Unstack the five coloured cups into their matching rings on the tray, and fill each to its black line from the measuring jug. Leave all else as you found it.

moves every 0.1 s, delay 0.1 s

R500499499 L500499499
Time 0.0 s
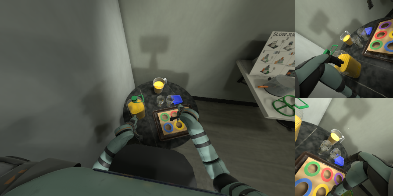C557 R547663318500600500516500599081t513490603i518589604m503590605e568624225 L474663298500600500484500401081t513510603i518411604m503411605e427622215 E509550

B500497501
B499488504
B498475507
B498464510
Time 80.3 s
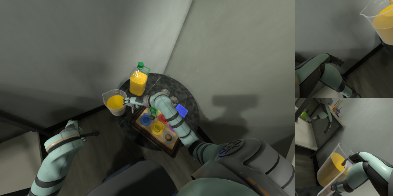C556 R496630317463593508411463526051t513507605i518571606m503569606e581619258 L442632280500600500565500424081t513510603i518411604m503411605e433621199 E471539

B501502494
B502505486
B504508478
B505510470
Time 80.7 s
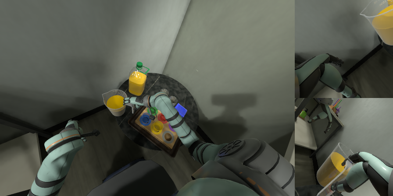C556 R496630317463593508411463527051t513507605i518571606m504569606e581619258 L442632280500600500564500423081t513510603i518411604m503411605e432621200 E471539

B506513463
B507516456
B508518450
B509519444
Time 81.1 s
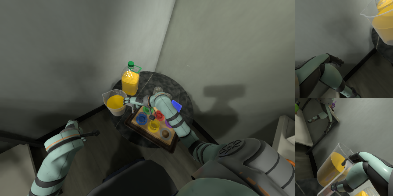C556 R497632320464593508411463527051t513507605i518571606m504569606e581620261 L442633284500600500564500423081t513510603i518411604m503411605e432622203 E471539

B510521438
B511523433
B512525429
B513526426
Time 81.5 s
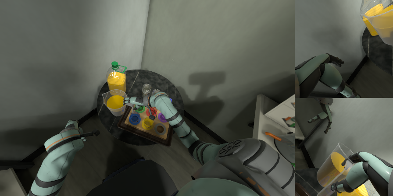C556 R500628316464593509411463527051t513507605i518571606m504569606e583617257 L445630280500600500564500423081t513510603i518411604m503411605e434619200 E471539

B514527423
B514527421
B514528419
R500495499500500503500 B514528418
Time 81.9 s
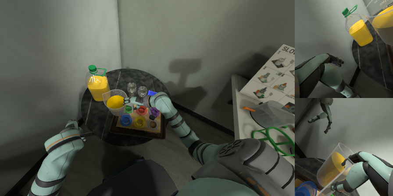C556 R497631315464593509412463529051t513507605i518571606m504569606e580619254 L441632280500600500562500422081t513510603i518411604m503411605e430622200 E471539

B514528418
B514528420
R501496499 B514528421
B514526424
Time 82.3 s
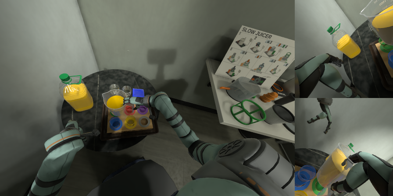C556 R499628320463593508412462528051t513507605i518571606m503569606e582617260 L444629284500600500563500423081t513510603i518411604m503411605e433619203 E471539

B513525427
B512524431
B511523435
B510521440
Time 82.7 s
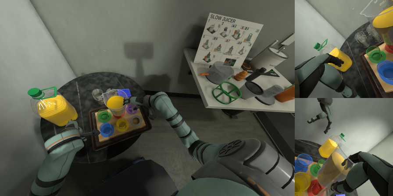C556 R499630318463593508412462528051t513507605i518571606m503569606e583618258 L443631282500600500563500423081t513510603i518411604m503411605e433620202 E471539

B509519446
L501498499 B508517452
B507514458
B505512466
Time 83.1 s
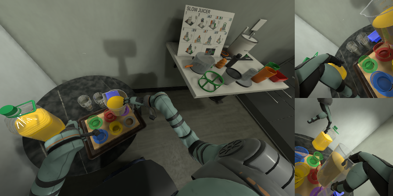C556 R496630317463593508411462527051t513507605i518571606m503569606e581618258 L442631280500600500565500424081t513510603i518411604m503411605e433621199 E471539

B504510473
B503507480
B502504488
hold
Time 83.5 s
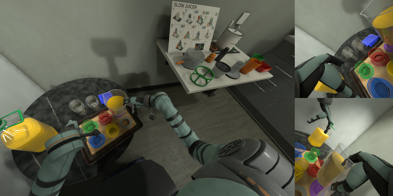C556 R496630316463593507411462526051t513507605i518571606m503569606e581618259 L442631279500600500565500424081t513510603i518411604m503411605e434621199 E471539

hold
R502496499 L501498499m500501500
R505497501500498502500 L503497502500503500500t500494501i500506501m500506500
R509498504500497502500 L507495505500507501500t500489501i500511501m500512500
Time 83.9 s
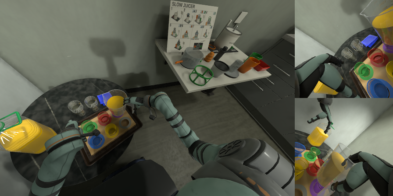C556 R495630316463593507411462525051t513507605i518571606m504569606e581618259 L441631278500600500566500425081t513510603i518411604m503411605e434621198 E471539

R513498506500496503500 L512493509500511502500t500488501i500512501m500512500
R515499507500496503500 L515492512500515502500t500488500i500511500m500512500
R516499508500495502500 L517491514499517502500t500489500i500511500m500512500
R516499508499495502500 L517490515499517502500t500488500i500511500m500512500e489492521
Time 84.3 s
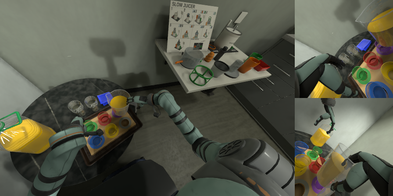C556 R500631319462593503410463521051t513507605i518571606m503569606e586616262 L446629283498600500553501415062t513498605i518424606m504423605e432619203 E471539

R516499508499495502500e506494510 L518490515500517502500t500488500i500511500m500511500e487491521
R516499508500495502500e504495509 L517490514500517502500t500495500i500502500m500501500e488490520
R515499507500495502500e504495509 L518490514500517501500t501486498i500508499m500504499
R513499506499496502500e503495509 L518490514501517501500t500499500i500503500m500503500
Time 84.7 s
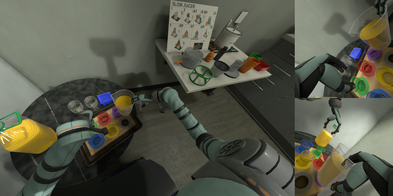C556 R507633323463593498408463514051t513507605i518571606m503569606e590612267 L454625290494600499529501404037t513486605i518436606m504436605e427616212 E471539

R510498504500497503500e501497507 L517491514501517502500t500496499i500505499
R507497503500498503500e500498505 L517490514501517502500t501487497i500511498m500507499
R503496501500499502500e498499503 L517490514501517502500t500502500i500499500m500501500
Re497500502 L517490514501517501500m500499500
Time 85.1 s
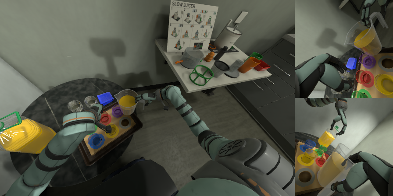C556 R512634325463593495407463510051t513507605i518571606m503569606e592610269 L462622297491600502503502400026t513479604i518441605m504439605e424611220 E471539

R500495498 L517490514501517501500
L517490514502517501500
L517490514502518501500
L517490513502518502500
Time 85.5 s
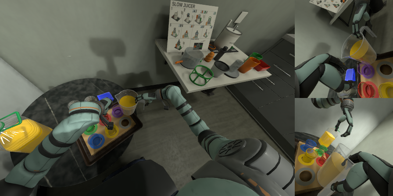C556 R512634326463593495407464509051t513507605i518571606m503569606e592610269 L469619304489599506477503403032t513483604i518439605m504438605e422605229 E471539

L517490513502517502500
L517490513502517501500
L516490513502516501500
L514491512501514501500
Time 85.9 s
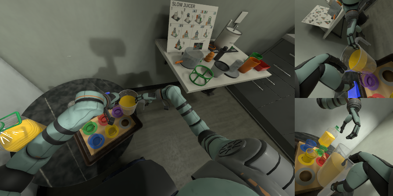C556 R512634326463593495407464509051t513507605i518571606m503569606e592610269 L477615311488599512451504413032t513483604i518438605m504438605e422599237 E471539

L511493508501511500500
L507495504501507500500
L503496501501503500500
hold
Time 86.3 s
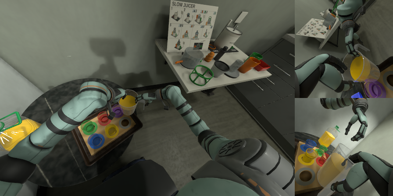C556 R512634325463593495407464509051t513507605i518571606m503569606e592610269 L482613315489598515437505422032t513483604i518438605m504438605e424595242 E471539

hold
hold
hold
hold
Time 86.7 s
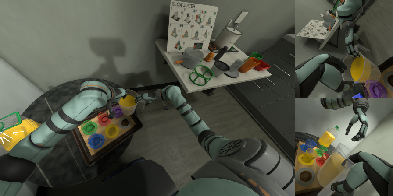C556 R512634326463593495407464509051t513507605i518571606m503569606e592610269 L482612316490598515437505423032t513483604i518438605m504438605e424595242 E471539

hold
hold
L500506498501501500500
L500514498
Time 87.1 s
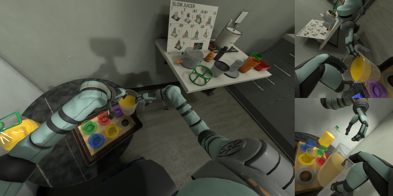C556 R512634326463593495407464509051t513507605i518571606m503569606e592610269 L482613316490598515437505423032t513483604i518438605m504438605e424595242 E471539

L500517498
L501518499501500500500
L501517499
L500515498
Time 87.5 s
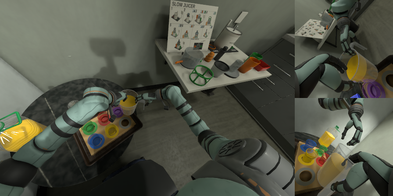C556 R512634326463593495407464509051t513507605i518571606m503569606e592610269 L482620316489598516436506423032t513483604i518438605m504438605e424598239 E471539

L499513499
L499510499
L500505498
L500501498
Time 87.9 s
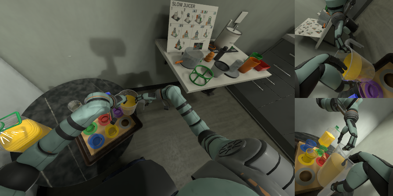C556 R512634326463593495407464509051t513507605i518571606m503569606e592610269 L482627316490598516436506423032t513483604i518438605m504438605e425601237 E471539

hold
Lt500498500i500503500m500502500
Lt500495500i500505500m500505500
hold
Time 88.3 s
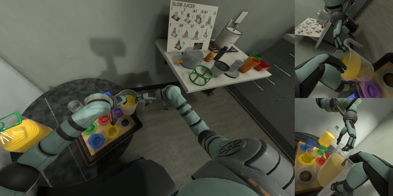C556 R512634326463593495407464509051t513507605i518571606m503569606e592610269 L482628316489598516436506423032t513483604i518439605m504438605e425601237 E471539

Li500505500m500505500
Lt500497500i500505500m500505500
Lt500497500i500505500m500505500
Li500505500m500505500
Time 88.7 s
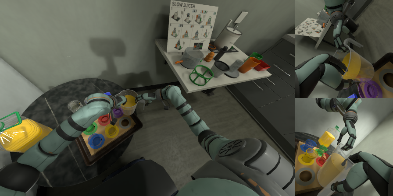C556 R512634326463593495407464509051t513507605i518571606m503569606e592610269 L482628316489598516436506423021t513478604i518445605m504444605e425601237 E471539

Lt499497500i500505500m500505500
Lt499497500i500505500m500505500
Lt500496500i500505500m500505500
Lt500496500i500505500m500505500
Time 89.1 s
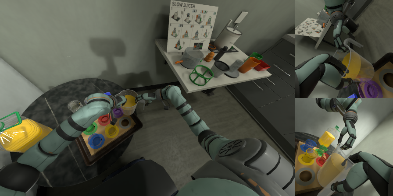C556 R512634326463593495407464509051t513507605i518571606m503569606e592610269 L482628316489598516436506423012t513475604i518451605m504450605e425601237 E471539

Lt500496500i500506500m500505500
Lt500496501i500501500m500500499
Lt500496500i500500499m500499499
Lt500495500
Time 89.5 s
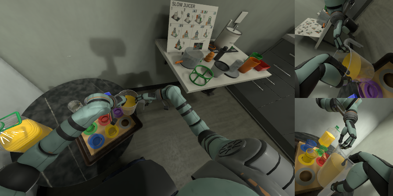C556 R512634326463593495407464509051t513507605i518571606m503569606e592610269 L483628316490598516436506423004t513471604i518454606m504454606e425601237 E471539

Lt500494499m500499500
Lt500495500
Lt500495498i500505498m500502499
Lt502484493i499513495m500506497
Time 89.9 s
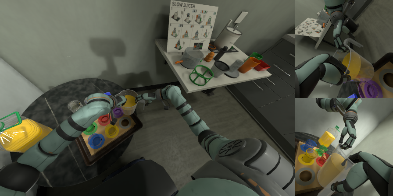C556 R512634326463593495407464509051t513507605i518571606m503569606e592610269 L482628316489598516436506423002t513467605i518453605m504452605e425601237 E471539

Lt503475486i498519491m500510495
Lt504473485i498520490
R500496498 Lm501509496
R500500498500500502500 L500503499500501499500
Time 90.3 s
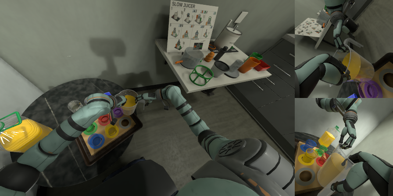C556 R512634326463593495407464509051t513507605i518571606m503569606e592610269 L482628316490598516436506423000t513465604i518455605m503454604e425601237 E471539

R501503499500500500500 L500508498500501498500
R501503499500500498500 L500509498500500496500
R502500499500500497500 L500509499499499494500
R502498498500500495500 L500509498499500493500
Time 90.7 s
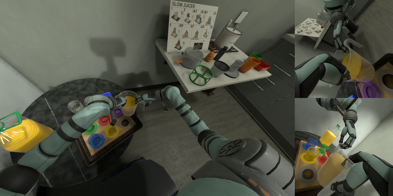C556 R512637325466594494406467510051t513507605i518571606m503569606e592610269 L483631316493598516436508424000t513465604i518455605m504454604e425602235 E471539

R501497498499500493500 L501509498499500492500
R501496499499500493500 L500509498499500490500
R501495499499500492500 L500509498499500489500
R500495499499500491500 L500509499499500489500
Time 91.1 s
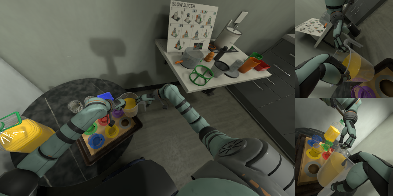C556 R514638325478597493403479510051t513507605i518571606m503569606e593608273 L483636315506599514438515423000t513465604i518455605m504454604e424604232 E471539

R499495499499500491500 L500509498498500489500
R499495499499500492500 L500509498498500489500
R498495499499500492500e492495515 L499509498499500490500
R497496499499500492500e491495515 L499510498499500490500
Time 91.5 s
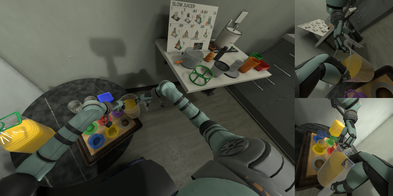C556 R514639325495599490401496510051t513507605i518571606m503569606e593604280 L484641315522597512441523423000t513465604i518455605m504454604e424606229 E471539

R497497499499500493500e491495514 L500510498499500491500
R497498499499500494500 L500509499499500493500
R498500499500500496500 L500509499499500494500
R498502499500500498500 L500510498499500495500
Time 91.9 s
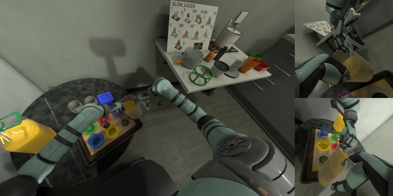C556 R514640325509599488401510510050t513508605i518571606m503570606e590602285 L484646315535593510444529422000t513465604i518455605m504454604e424607227 E471539

R498503499500500499500 L500509498500499497500
R498500499 L500505498
L500500498500500500500
L500498499
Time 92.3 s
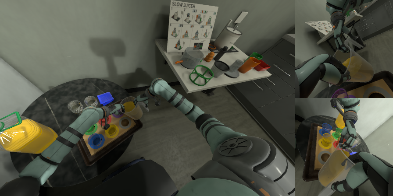C556 R513643325514598488402515509050t513508605i518571606m503570606e588602286 L484651315540591510447532422000t513465604i518455605m504454604e426608226 E471539

hold
hold
hold
hold
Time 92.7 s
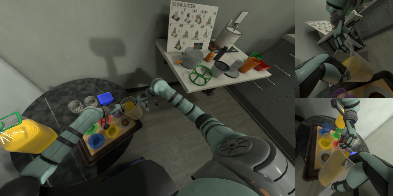C556 R513643325513598488402515509050t512508605i518571606m503570606e588602286 L484651315540591510446531422000t513465604i518455605m504454604e426608227 E471539

hold
Rt505535492i499491500
hold
hold
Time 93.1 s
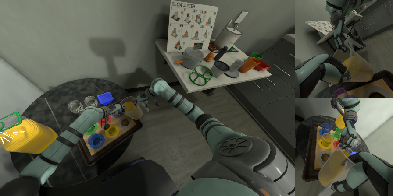C556 R513642325513598488402515509050t512508605i518571606m503570606e588602286 L484651315540591510446531422000t513465604i518455605m504454604e426608227 E471539

hold
hold
hold
hold
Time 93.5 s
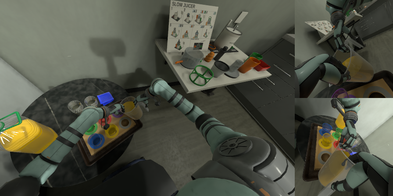C556 R513643325514598488402515509050t513508605i517571606m503570606e588602286 L484651315540591510446531422000t513465604i518455605m504454604e426608227 E471539

hold
hold
hold
R499492499 L500496498
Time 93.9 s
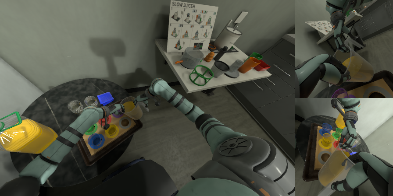C556 R513643325514598488402515509050t513508605i517571606m503570606e588602286 L484651315540591510446531422000t513465604i518455605m504454604e426608227 E471539

R499490499500501501500 L500494498500500499500
R499493499500501500500 L501497499500501498500t502473486
R498496500500500500500 L501502499500501498500
R498497500500500500500 L500503499500500497500
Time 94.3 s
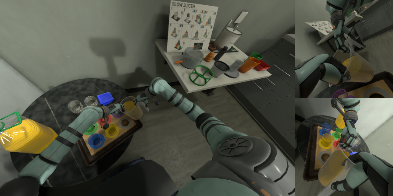C556 R513642325515598488402516510050t513508605i517571606m503570606e588601287 L484650315541591509447532422000t513465604i518455605m504454604e425608227 E471539

R498496500500501499500 L500503499500500496500
R497495499500501498500 L500503499499500496500
R496495499500500498500 L500503499499500496500
R497495500500500498500 L500502499500500496500
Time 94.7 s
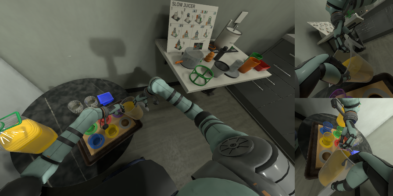C556 R513642325520597487403521509050t513508605i518571606m503570606e586601289 L484652315545589509448534422000t513465604i517455605m504455604e427609227 E471539

R496494500500501497500 L500502499500500495500
R496494500500501497500t503534492 L500502498499500495500
R496494500500500497500 L500502498500500495500
R496494500500500497500 L500502499500500495500
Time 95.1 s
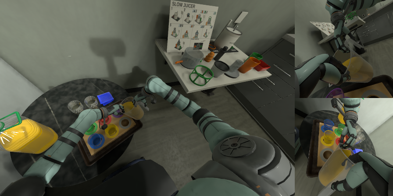C556 R512642326526595486404528509050t513509605i517571606m503570606e584599292 L484654316552585508451537421000t512466604i517455605m504455604e429610226 E471539

R495494500500501497500 L500502499499500495500
R495494500500501498500 L500502499499500495500
R496494500499501498500 L500501499500500496500
R496494500499500498500 L500501499500500496500
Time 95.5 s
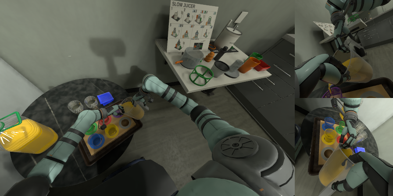C556 R511642326533593486407534509050t512509605i518571606m503570606e581598295 L484655316558581507454540421000t512466604i517455605m504455604e431610227 E471539

R496494500500500498500 L500501498500500496500
R496495499 L500501498500500497500
R497496499500501500500 L500502498500500498500
R497497499500501500500 L501502499
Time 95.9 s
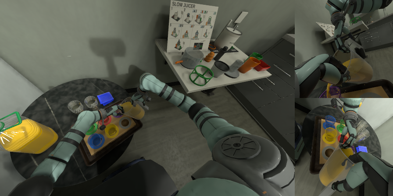C556 R510642326538591485408539508049t512509605i518571606m503571606e578597297 L483656316562578507456542421000t512466604i517455605m504455604e433611227 E471539

L501501499500500499500
R498496499 L501500498t504473485i499518491
L501499498
hold
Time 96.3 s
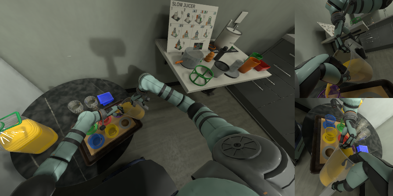C556 R509642326540591484409541509049t512509605i518572606m503571606e577597298 L483658316563577507457543421000t513466604i517455605m504455604e435611227 E471539

hold
hold
Rt506533492m501488497
hold
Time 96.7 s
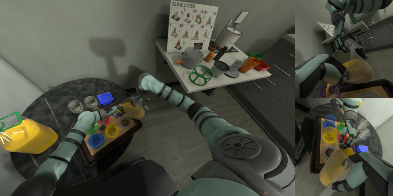C556 R509642326540591484409541509049t512509605i518572606m503571606e577597298 L483658316563577507457543421000t513465604i517455605m504455604e435611227 E471539

hold
hold
hold
hold
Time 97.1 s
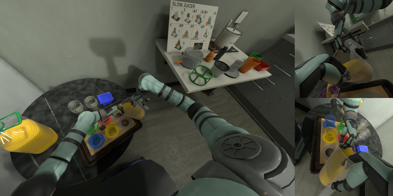C556 R509642326540591485409541509049t513509605i518571606m504571606e577597298 L483658316563577507457543421000t513465604i517455605m504455604e435611227 E471539

hold
hold
hold
hold
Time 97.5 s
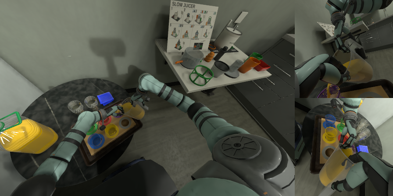C556 R509642326540591485409541509049t513509605i518571606m504571606e577597298 L483658316563577507457543421000t513465604i517455605m504455604e435611227 E471539

hold
hold
hold
hold
